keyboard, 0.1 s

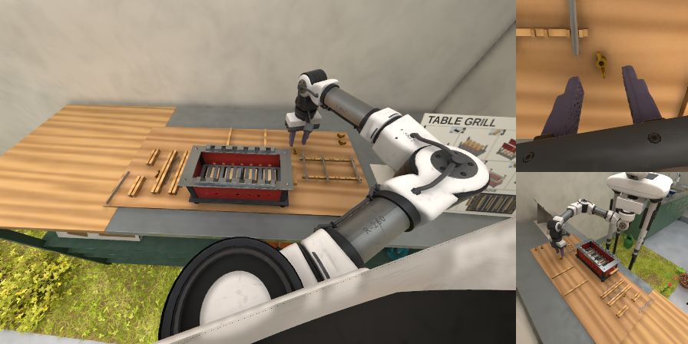R 154 463 498, 0 100 0, -98 0 -19, 40. Base. Head -16 53. Camera 536, 0 80 60, 100 0 0

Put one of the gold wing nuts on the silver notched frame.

-
